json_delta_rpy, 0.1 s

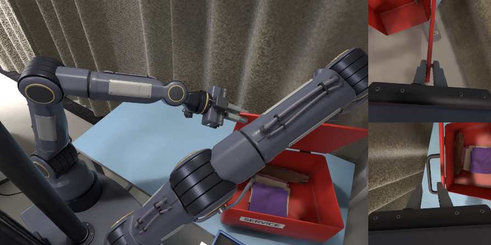R 546 -394 458, 54 20 -82, -72 -40 -57, 29. L 481 -249 380, 59 -71 -38, 80 43 42, 13. Base. Camera -14 -437 868, 53 45 -72, 65 -76 0

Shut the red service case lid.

{"right": {"position": {"x": 3.2, "y": 1.9, "z": -3.9}, "rotation": {"roll": -0.7, "pitch": 0.2, "yaw": 0.0}, "grip": 0.24}, "left": {"position": {"x": 0.3, "y": 0.1, "z": -0.3}}}
